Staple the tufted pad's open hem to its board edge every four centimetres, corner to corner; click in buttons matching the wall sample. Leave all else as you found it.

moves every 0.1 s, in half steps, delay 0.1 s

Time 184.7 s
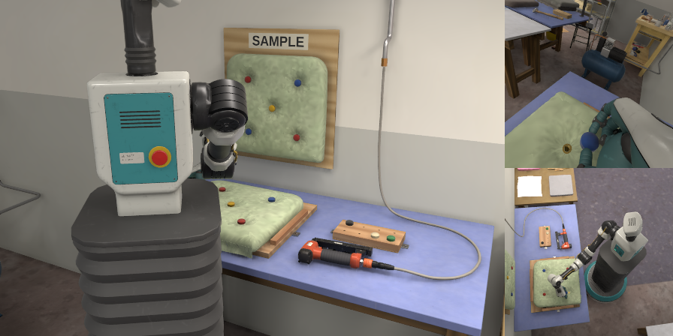C519 R447665657488594468406500534011t517528606i517566609m506544567r490542560l479540554e477609588

R496500485
R494502475
R491506466
R491514468
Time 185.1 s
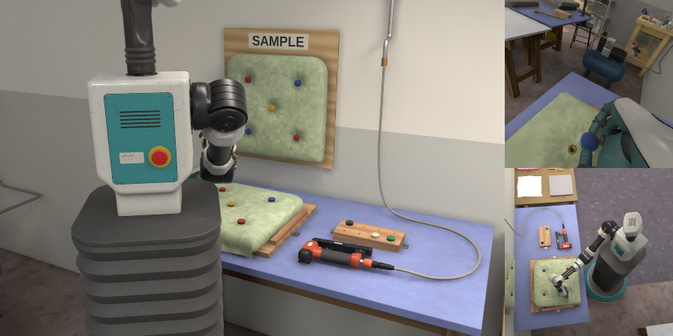C519 R446666653488594468406500534011t517528606i517566609m506544567r490542560l479540554e476614584

R494522478
R496524492
R498526496
R498522499
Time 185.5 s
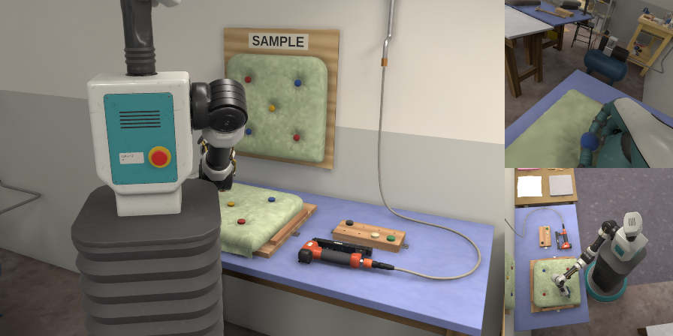C519 R445672650488594468406500534011t517528606i517566609m506544567r490542560l479540554e476616582

R498518499
R498512496
hold
hold
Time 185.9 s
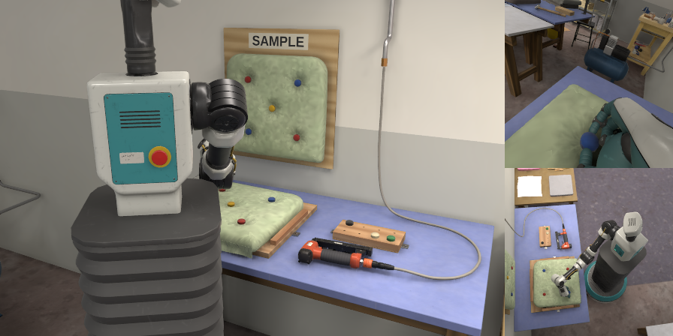C519 R445675650488594468406500534011t517528606i517566609m506544567r490542560l479540554e476615582

R498498499
R498498499
hold
hold
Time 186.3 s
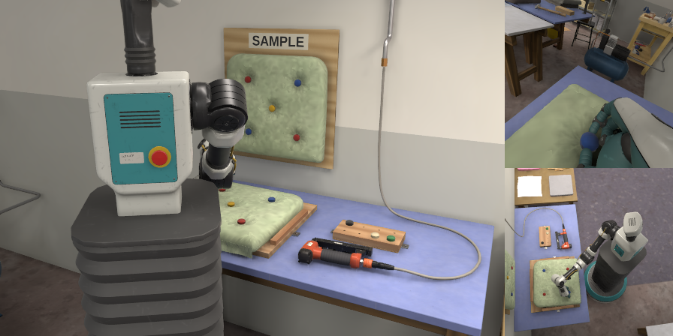C519 R445675650489594468406500534011t518528606i517565609m506544567r490542560l479540554e476615583

hold
R498496496
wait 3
Rt500501500i500498499
Rt501500500i500499500
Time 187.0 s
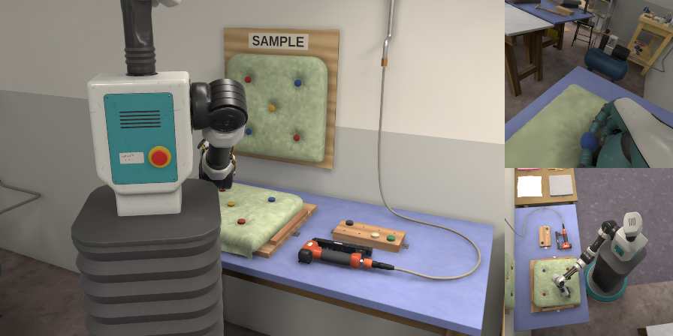C519 R445675650488594468406500534012t517528606i517566609m506544567r490542560l479540554e476616582

Rt500498500i500502500
Rt499495501i499504500
Rt499491501i499508499m500500502r500499502l500500501
R500498497t498491502m500499504r500500502l500499502
